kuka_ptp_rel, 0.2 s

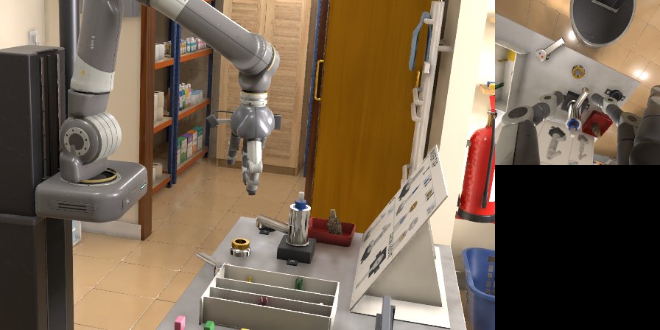R joints 10 2 0 117 -20 71 -136, 470 -72 183, 1 0 -100, -28 96 -1, 50, tips 0 -38 176, 30 125 157, 0 36 178, -30 124 157. Torso joints 724. Camera 648 -1448 604, -13 95 -27, 99 15 6

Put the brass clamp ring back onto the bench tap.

PTP_REL {A1 0.31, A2 1.85, A3 -0.32, A4 4.52, A5 2.71, A6 -7.47, A7 0.10}
GRIP(50.2)
